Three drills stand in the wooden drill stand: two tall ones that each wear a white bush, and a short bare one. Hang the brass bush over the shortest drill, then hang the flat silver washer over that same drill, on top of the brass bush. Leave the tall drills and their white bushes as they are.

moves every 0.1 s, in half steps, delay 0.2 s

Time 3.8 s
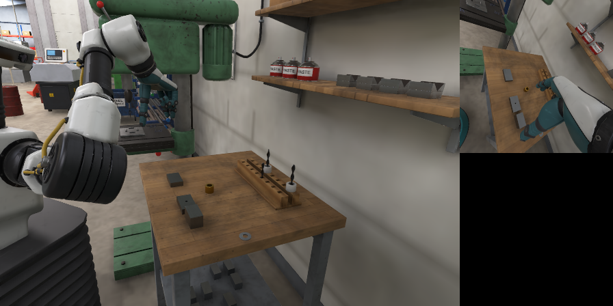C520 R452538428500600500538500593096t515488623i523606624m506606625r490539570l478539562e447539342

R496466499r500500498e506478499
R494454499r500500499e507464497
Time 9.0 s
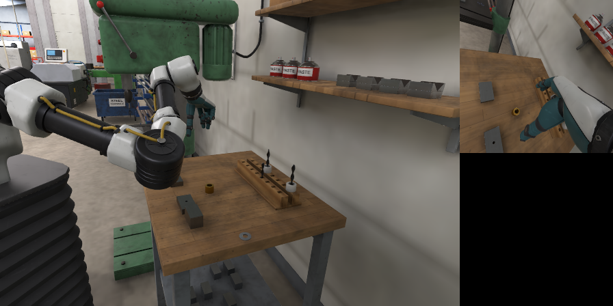C520 R475557470500600501538500593096t515488623i523606624m506606625r490540566l479539560e465547376

hold
R495494503
R493492505
hold
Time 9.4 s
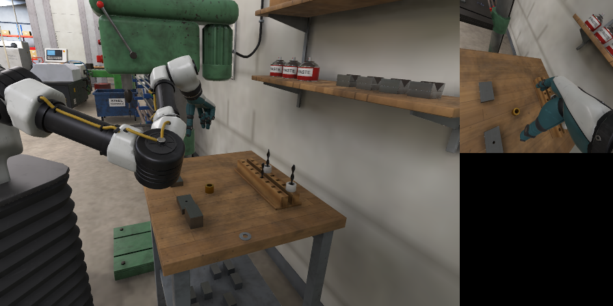C520 R475557470499600501538500593096t515488623i523606624m506606625r490540566l479539560e465547376

hold
hold
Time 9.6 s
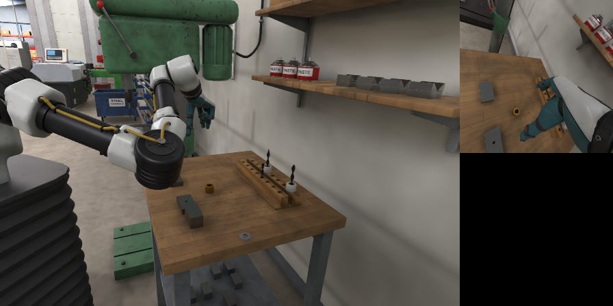C520 R474556470500600501538500593096t515488623i523606624m506606625r490540566l479539560e465548377

R509512507500504500500t500506501i500491501m500493500
R518530515500508500500t500512501i500485501m500488500
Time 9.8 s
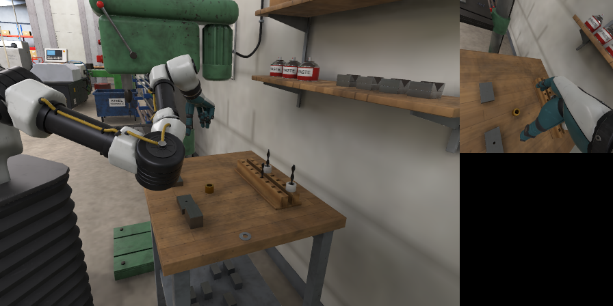C520 R474556470500600501537500593096t515488623i523606624m506606625r490540566l479539560e465549378

R527556520500516500500t500513501i501486501m500488500
R531576523500524500500t500513500i501489500m500488500
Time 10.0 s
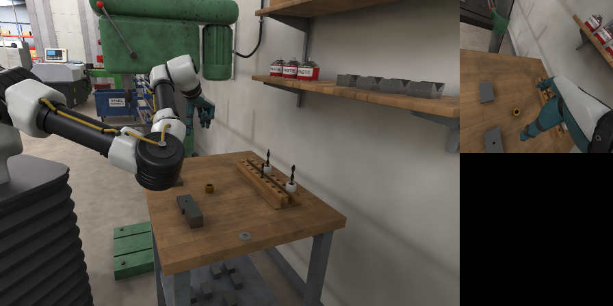C520 R475557470500600501538500592096t515489623i523603625m506605625r490540566l479539560e465551378

R527596520498532498500t500512500i500489500m500488500
R520606515498536498500t500512500i500490500m500488500
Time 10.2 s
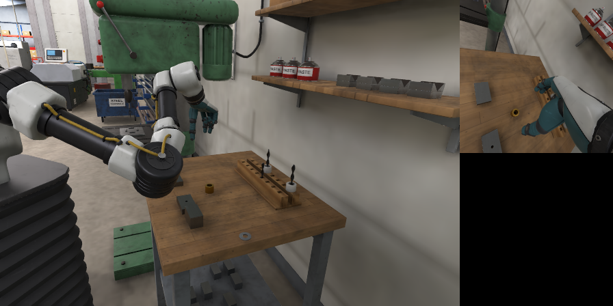C520 R478562472499600501543500590080t515499624i523592626m506596625r490540566l479539560e462558382

R513610510498536498500t500506500i500496500m500495500
R509612505498534498500t500504500i500497500m500495500
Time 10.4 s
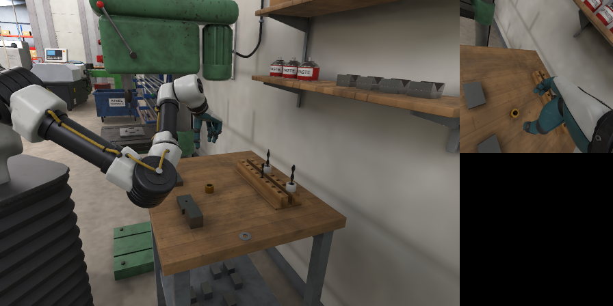C520 R482572474499600501552500585066t515506624i524585626m506588625r490540566l479539560e455569388

R504608503500528498500t500503500i500498500m500498500l500500499
R500600500500518498500t501513499i499492499m500493499r500501498l500500498
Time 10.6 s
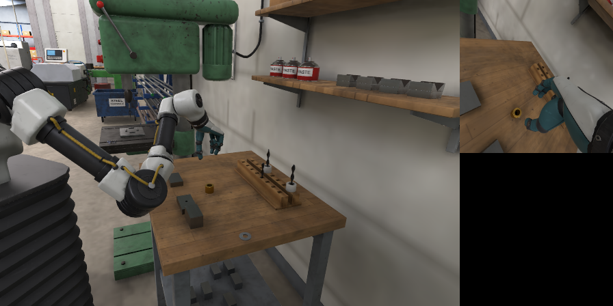C520 R483584475499600500563500578055t515512624i524580626m506582625r490540566l479539560e447578391

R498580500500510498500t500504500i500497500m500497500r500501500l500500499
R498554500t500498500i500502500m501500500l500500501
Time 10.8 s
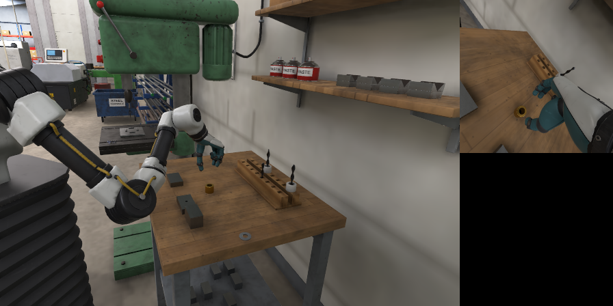C520 R484595476499600500570500571052t515513624i524579626m506581625r490540566l479539560e440585393

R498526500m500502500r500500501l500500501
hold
